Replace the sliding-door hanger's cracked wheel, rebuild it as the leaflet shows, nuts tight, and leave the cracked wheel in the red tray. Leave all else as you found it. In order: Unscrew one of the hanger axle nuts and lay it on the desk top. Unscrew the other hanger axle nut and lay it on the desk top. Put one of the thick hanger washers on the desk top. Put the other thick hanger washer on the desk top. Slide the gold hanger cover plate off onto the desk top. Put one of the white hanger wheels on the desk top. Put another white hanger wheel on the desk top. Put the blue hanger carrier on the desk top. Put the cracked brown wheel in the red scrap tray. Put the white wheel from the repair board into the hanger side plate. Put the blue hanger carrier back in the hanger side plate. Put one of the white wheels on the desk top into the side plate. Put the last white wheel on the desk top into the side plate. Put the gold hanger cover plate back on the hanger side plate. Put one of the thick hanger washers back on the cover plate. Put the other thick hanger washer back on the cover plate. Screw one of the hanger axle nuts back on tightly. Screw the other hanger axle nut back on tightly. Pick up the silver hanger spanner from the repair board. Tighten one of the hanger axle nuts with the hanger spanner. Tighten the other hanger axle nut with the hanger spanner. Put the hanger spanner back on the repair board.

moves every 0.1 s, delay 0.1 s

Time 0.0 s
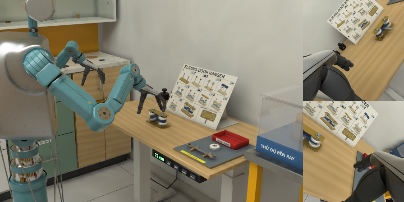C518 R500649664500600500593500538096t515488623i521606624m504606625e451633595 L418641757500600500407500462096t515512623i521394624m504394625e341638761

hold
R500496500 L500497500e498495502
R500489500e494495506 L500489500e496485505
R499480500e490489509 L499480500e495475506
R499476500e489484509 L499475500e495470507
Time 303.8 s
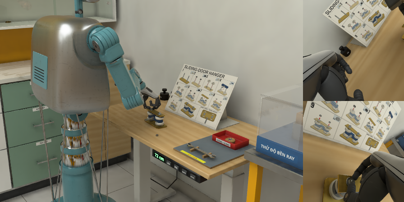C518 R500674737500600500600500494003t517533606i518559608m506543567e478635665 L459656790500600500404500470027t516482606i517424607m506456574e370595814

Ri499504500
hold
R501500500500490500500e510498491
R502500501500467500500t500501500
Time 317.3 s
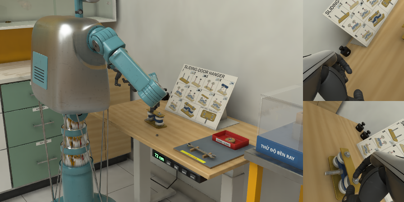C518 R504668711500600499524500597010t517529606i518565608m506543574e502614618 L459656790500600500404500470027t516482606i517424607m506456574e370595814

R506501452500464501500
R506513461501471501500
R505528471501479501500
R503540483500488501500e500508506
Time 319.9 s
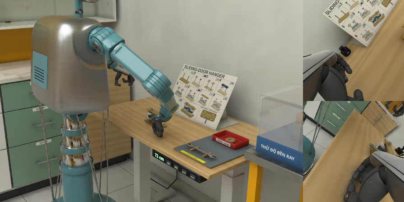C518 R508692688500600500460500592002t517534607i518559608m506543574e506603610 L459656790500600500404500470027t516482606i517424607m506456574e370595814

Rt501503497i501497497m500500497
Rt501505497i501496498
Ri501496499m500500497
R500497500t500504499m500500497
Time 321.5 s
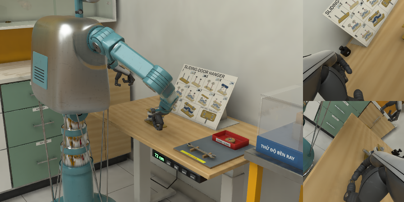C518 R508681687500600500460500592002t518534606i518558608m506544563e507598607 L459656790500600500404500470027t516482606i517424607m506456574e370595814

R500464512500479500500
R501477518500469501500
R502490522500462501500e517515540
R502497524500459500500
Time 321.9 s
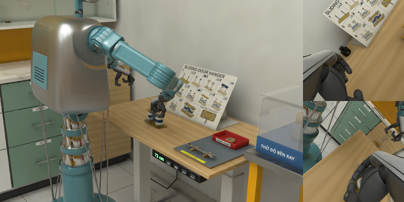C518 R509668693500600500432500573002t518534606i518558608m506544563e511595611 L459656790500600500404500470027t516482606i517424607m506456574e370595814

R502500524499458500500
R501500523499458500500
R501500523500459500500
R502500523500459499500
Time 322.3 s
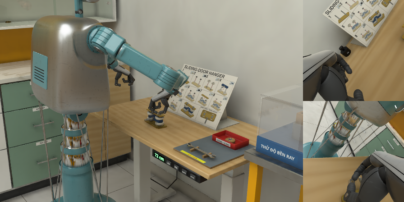C518 R509668703500600501402500520002t518534606i518558608m506544563e517602633 L459656790500600500404500470027t516482606i517424607m506456574e370595814

R502501523499459499500
R501500523499459499500e500495559
R501500524499459499500
R502500524500458499500
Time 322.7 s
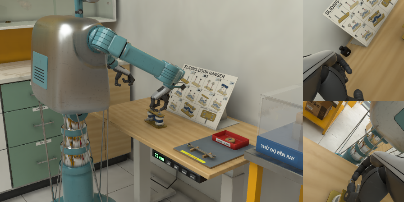C518 R510668713500600500408500460002t518534606i518558608m506544563e518602657 L459656790500600500404500470027t516482606i517424607m506456574e370595814

R501501522500460500500
R501500514500474500500
R500500505500490499500
hold
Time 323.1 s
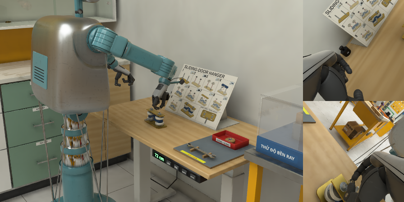C518 R510668720500600500436500423002t518534606i518558608m506544563e514600676 L459656790500600500404500470027t516482606i517424607m506456574e370595814

R500501500
hold
hold
R500506500
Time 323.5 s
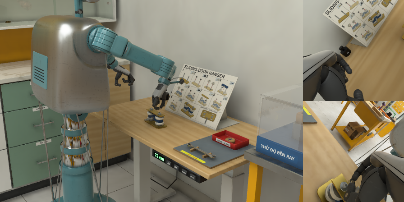C518 R510668720500600500436500423002t518534606i518558608m506544563e513600676 L459656790500600500404500470027t516482606i517424607m506456574e370595814

R500513501
R499513501
R499508501
R500505500500501500500
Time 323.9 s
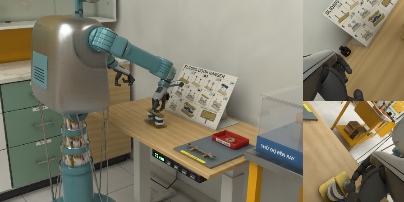C518 R510672721500600500436500423002t518534606i518558608m506544563e512601678 L459656790500600500404500470027t516482606i517424607m506456574e370595814

R500504500
R500503500500500500500t500505498i501493496m500501500
hold
hold
R501503501500523500500
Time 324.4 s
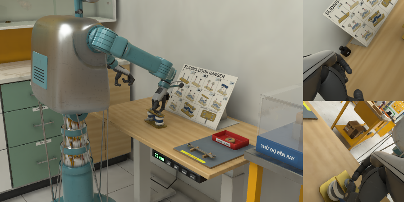C518 R510673721500600500436500423002t518534606i518557608m506545563e511602678 L459656790500600500404500470027t516482606i517424607m506456574e370595814

R501503502500547500500e507506477
R502503502500558500500t500504499i501494497
R502503502500559500500
R503503501500559500500
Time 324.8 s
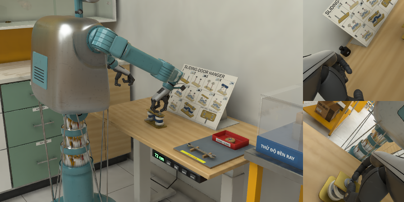C518 R510673721501600500406501467002t518534606i518558608m506545563e514604669 L459656790500600500404500470027t516482606i517424607m506456574e370595814

R503503501500559501500e502508446
R503503500501559501500
R503503500501558500500
R502503499500556500500
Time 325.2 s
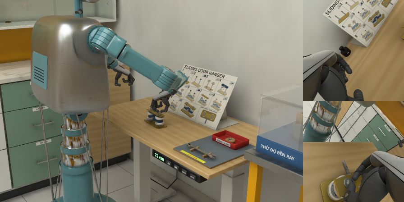C518 R511673722500600499413501550002t518534606i518558608m506545563e515607647 L459656790500600500404500470027t516482606i517424607m506456574e370595814

R502503499500554501500e488505459
R501503499501552501500e481513466
R501503499501549500500
R500503499501548500500
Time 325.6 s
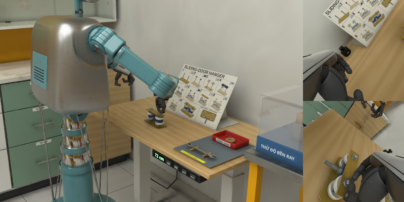C518 R512673721500600499475501597002t518534606i518557608m506545563e511610630 L459656790500600500404500470027t516482606i517424607m506456574e370594814

R500503499500551500500
R500503499500555500500e460539504
R500503499500558499500
R500504499500559499500
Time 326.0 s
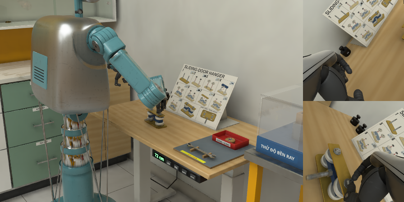C518 R512673720499600499546501589003t517534606i518557608m506545563e499621626 L459656790500600500404500470027t516482606i517424607m506456574e370594814

R499503499500560499500
R499503499500560499500e460528548
R499504499500559499500
R498503499499552499500
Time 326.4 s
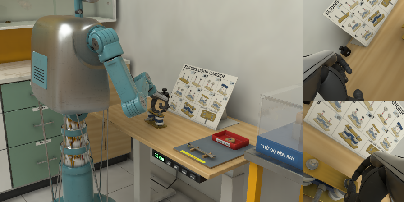C518 R512673719499600500597501523003t517534606i518557608m506545563e480636641 L459656790500600500404500470027t516482606i517424607m506456574e370595814

R498503500499531500500
hold
R500503500
R500503500499500500500
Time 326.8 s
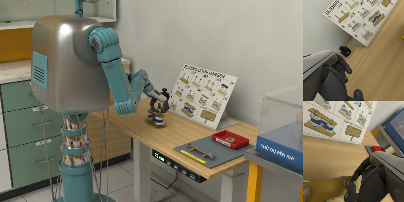C518 R511673719500600501597500475003t517534606i518557608m506545563e472639655 L459656790500600500404500470027t516482606i517424607m506456574e370595814

hold
Rt501502500i501496498
Rt500501500i500499500
Rt500499500i500501500
Rt500498500i500502500
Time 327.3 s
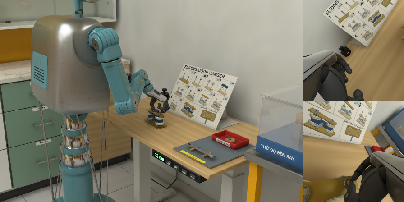C518 R511673719500600500597500475003t517534606i518558608m506545563e472639655 L459656790500600500404500470027t516482606i517424607m506456574e370595814

Rt500497500i500502500
Rt500497500i500503500
Rt500497501
Rt500499500i499503500m500499503
R501500500500493500500m500499507
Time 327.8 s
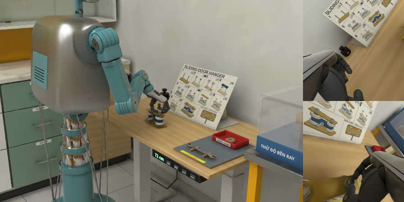C518 R511674719500600500597500475008t517530606i518561608m506545563e472639655 L459656790500600500404500470027t516482606i517424607m506456574e370595814

R502500501500472500500t500501500m500498508e517496472
R502500502500452500500i500501500m500499507
R501500502500443500500m500500505
R500500501501441501500m500500502e540473449
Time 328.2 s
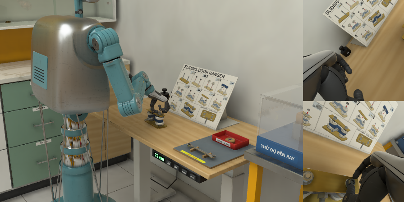C518 R512674720500600499599500512008t517530606i518563608m506543571e478637645 L459656790500600500404500470027t516482606i517424607m506456574e370595814

R501500501501441501500m500501501
R501500501501441501500
R500499502501443501500m500500501
R500499501501446501500m500500501
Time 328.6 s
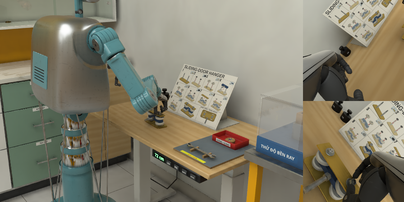C518 R512674720501600499555501583008t517531606i518564608m506544573e495624627 L459656790500600500404500470027t516482606i517424607m506456574e370595814

R501499501501450502500
R502499501501454501500
R501499502500455501500
R500500501500453501500
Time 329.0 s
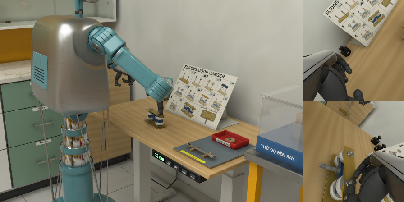C518 R512674721501600499484501599008t517531606i518564608m506543574e510611628 L459656790500600500404500470027t516482606i517424607m506456574e370595814

R499499502500450501500
R498500502500447501500
R498500502500443501500
R498500500500441501500
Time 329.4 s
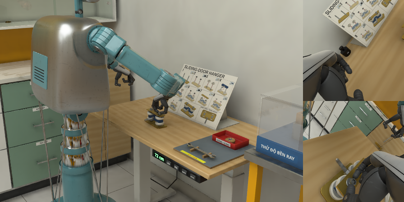C518 R512674721501600500423501564008t517531606i518564608m506543574e514608643 L459656790500600500404500470027t516482606i517424607m506456574e370595814

R498499500500441500500e501490557
R498500499499441500500e498485555
R499499499499441499500
R499499499499441499500
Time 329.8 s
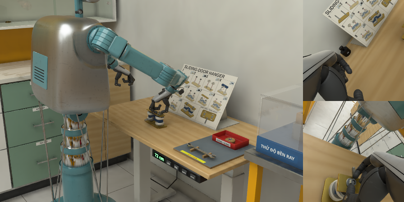C518 R511674721499600501401500483008t517530606i518564608m506543574e515605666 L459656790500600500404500470027t516482606i517424607m506456574e370595814

R499500499499445499500
R500500499499465499500
hold
hold
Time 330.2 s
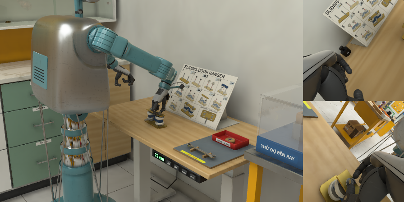C518 R510674721499600500437500422008t517530606i518564608m506543574e511602678 L459656790500600500404500470027t516482606i517424607m506456574e370595814

hold
Rt500503500i500497500
Rt500505500i500495500
hold
Rt501499500i501495500
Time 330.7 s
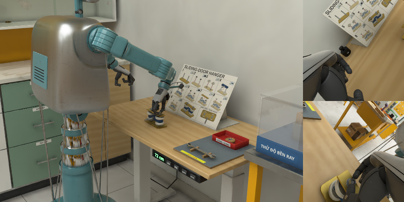C518 R510674721500600500439500421005t517532607i518561608m506543574e511602679 L459656790500600500404500470027t516482606i517424607m506456574e370595814

Ri501495500
Ri501495500
Rt500502499i500499499
Rt500504498i500499498m500500497
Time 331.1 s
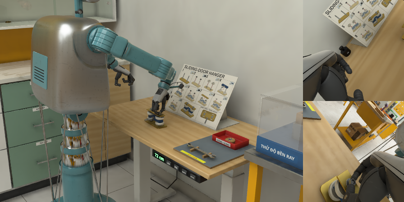C518 R510674720500600500439500421004t518531607i519556609m506543574e511602679 L459656790500600500404500470027t516482606i517424607m506456574e370595814

R501500501500503500500
R500500501500523500500t500504499i500497499m500500497e504500492
R500500501500545500500t500503499m500500497
R501500501500556500500t500502499m500500497
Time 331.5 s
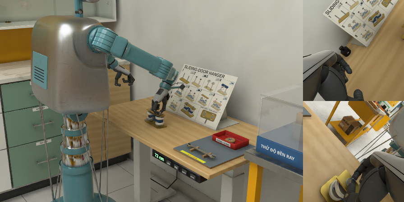C518 R510674721500600500422500437002t518533606i518557608m506544571e512602678 L459656790500600500404500470027t516482606i517424607m506456574e370595814

R502500501500558500500m500500497
R502500500500558500500e508507449
R502500500500558500500
R502500500501559500500i501496498m500501498
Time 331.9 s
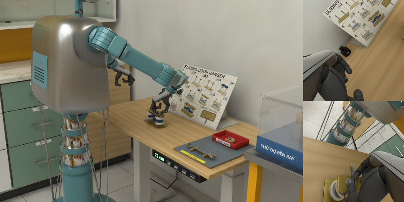C518 R511674721500600499401501517002t517534606i518557608m506544568e515605661 L459656790500600500404500470027t516482606i517424607m506456574e370595814

R502500500501558499500
R502500499501555499500
R501500499501553500500
R500500499501550500500e486509465
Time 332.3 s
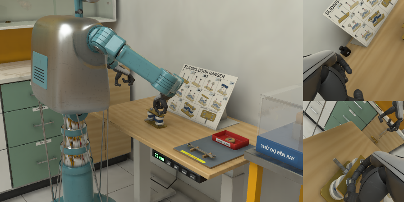C518 R512674721500600498446502584002t517534606i519557608m506545566e514607638 L459656790500600500404500470027t516482606i517424607m506456574e370595814

R500500499501546499500
R500500499501546499500e477521481
R500500499501548499500
R500500499501552499500
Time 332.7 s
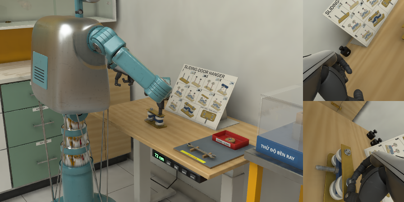C518 R512674721499600499513502599002t517534606i519557608m506545566e508612627 L459656790500600500404500470027t516482606i517424607m506456574e370595814

R500500499500555498500
R500500499500558498500
R499500499500559498500
R499500499499560498500
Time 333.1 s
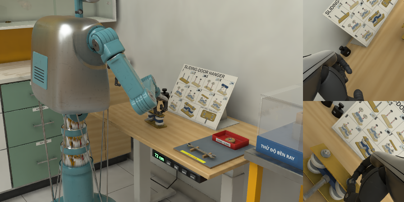C518 R512674720499600500581501559002t517534606i519557608m506545566e492628630 L459656790500600500404500470027t516482606i517424607m506456574e370595814

R499500499499560499500e463522554
R498500499499556499500
R498499500499537499500
R499499500498515499500
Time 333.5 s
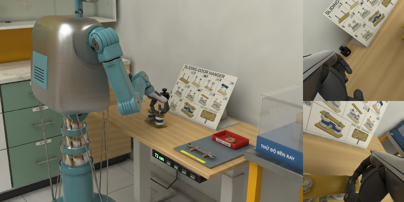C518 R512674720499600501598501482002t517533606i519557608m506545566e476638650 L459656790500600500404500470027t516482606i517424607m506456574e370594814

hold
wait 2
R500500500500500500500
Rt500501499i500498499
Rt500501500i500499500
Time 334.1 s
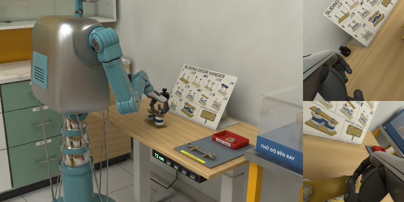C518 R512674720500600499597500476002t517533606i519557608m506545566e474638655 L459656790500600500404500470027t516482606i517424607m506456574e370595814

Rt500499500i500501500
Rt500498500i500502500
Rt500497500i500502500
Rt500497500i500503500
Rt500497500i500503500
Rt500499500
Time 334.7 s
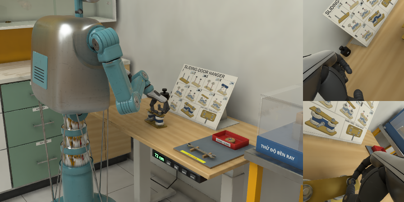C518 R512674719500600499597500476008t517530607i519560608m506545566e474638655 L459656790500600500404500470027t516482606i517424607m506456574e370595814

Rt500501500i499503500m500499503
Rm500499505
R500500500500489500500m500500506
R501500501500467500500m500500505
R502500501500449500500e530488451
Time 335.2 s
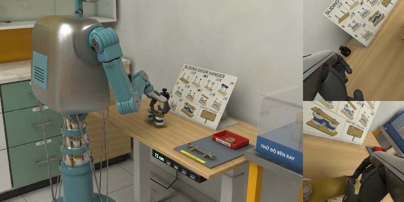C518 R512674720500600499598500481009t517530607i518564608m506544570e475638653 L459656790500600500404500470027t516482606i517424607m506456574e370595814

R502500501500442501500m500500502
R501500501500441501500
R500499501501441501500i500499499e542465460
R500499501501442502500
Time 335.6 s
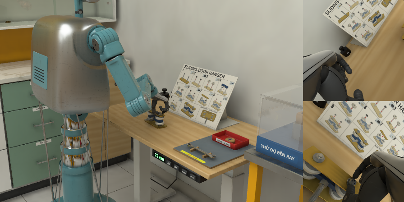C518 R512675720501600498582501557009t517530607i518564608m506544574e489631633 L459656790500600500404500470027t516482606i517424607m506456574e370595814

R500499501501444502500
R500499502501447502500
R501499502501451501500e534465508
R501499502501454501500e530468516
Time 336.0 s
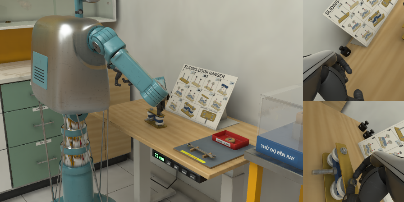C518 R512675721501600498514502599008t517530607i518564608m506544574e506615626 L459656790500600500404500470027t516482606i517424607m506456574e370595814

R501499501500454501500e525474524
R500499501500453501500
R499499502500450502500
R498499502500446502500
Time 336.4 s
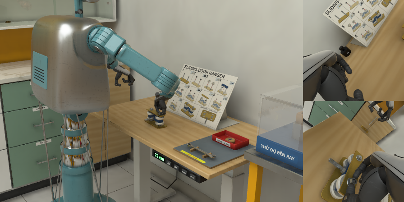C518 R512675721501600499449502586008t517530607i518564608m506544574e516605635 L459656790500600500404500470027t516482606i517424607m506456574e370595814

R498498502500443501500
R498499501500441501500e501494558
R498499500499441501500
R498499500499441500500
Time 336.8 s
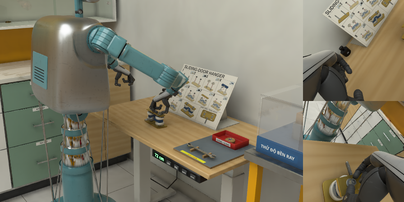C518 R511675721500600500402500521008t517530607i518563608m506544574e517604656 L459656790500600500404500470027t516482606i517424607m506456574e370595814

R498499499499441500500
R499499499499441500500
R499499499499448499500e492491530
R499499499499469499500
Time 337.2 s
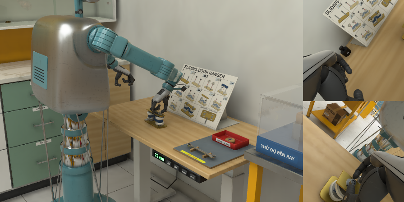C518 R511674721499600500420500440008t517530607i518563608m506544574e513602676 L459656790500600500404500470027t516482606i517424607m506456574e370595814

R500499500
hold
hold
hold
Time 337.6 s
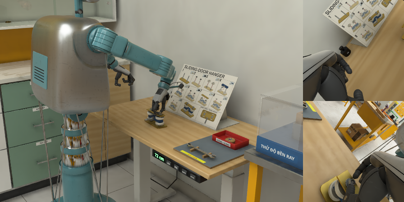C518 R510674721500600499440500420008t517530607i518563608m506544574e512600680 L459656790500600500404500470027t516482606i517424607m506456574e370595814

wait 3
R500499500t500504500i500496500
Rt500505499i500495500
hold
Rt500498499i500495500
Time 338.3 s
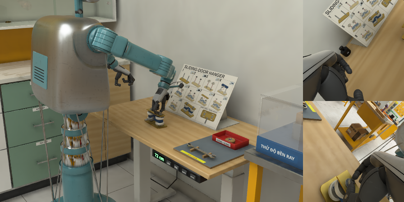C518 R510674721500600499439500420004t517533607i518560608m506544574e512600680 L459656790500600500404500470027t516482606i517424607m506456574e370595814

Ri500495500
Rt500498500i500499500
Rt500502499i500499498m500500499
Rt501503499m500500497
R501500500500507500500t501503499i501498499
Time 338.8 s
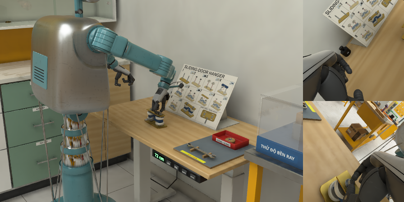C518 R510674721500600499439500420004t517531606i518557608m506544574e512600680 L459656790500600500404500470027t516482606i517424607m506456574e370595814

R501500500500528500500m500500497
R501501500501548500500i500497499m500500497
R501501500501557500500m500500497e511507461
R502501500500559500500t500501500m500500497
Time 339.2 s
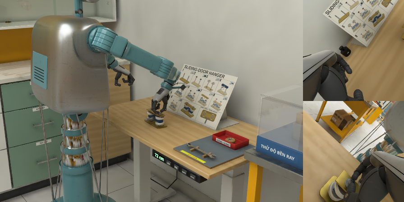C518 R511674721500600500415500448002t518533606i519558608m506544570e513602674 L459656790500600500404500470027t516482606i517424607m506456574e370595814

R502501500500559501500
R502501500500559501500e505506443
R502501499500559500500
R502501499500558500500
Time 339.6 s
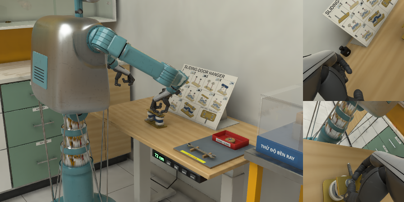C518 R511674721500600499405501531002t518534606i518558608m507544567e517604654 L459656790500600500404500470027t516482606i517424607m506456574e370595814

R502501498501554500500
R501501498501549500500
R500501498501546501500e485510468
R500501498501546501500e475523473
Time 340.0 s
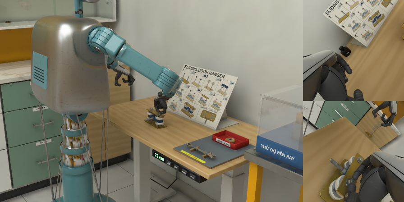C518 R512674721500600499455501589002t518534606i518558608m507544567e516604634 L459656790500600500404500470027t516482606i517424607m506456574e370595814

R500501498500546500500
R500501498500548499500
R500501498500550499500
R499501498500554499500
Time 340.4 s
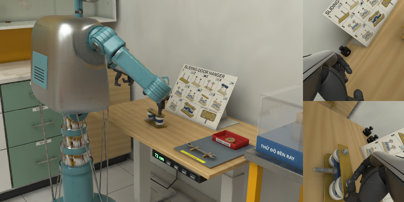C518 R512674721499600499521501598002t518534606i518558608m507544567e506614626 L459656790500600500404500470027t516482606i517424607m506456574e370594814

R499501498500557499500
R499501498500559499500
R499501498500560499500
R499501499499560499500
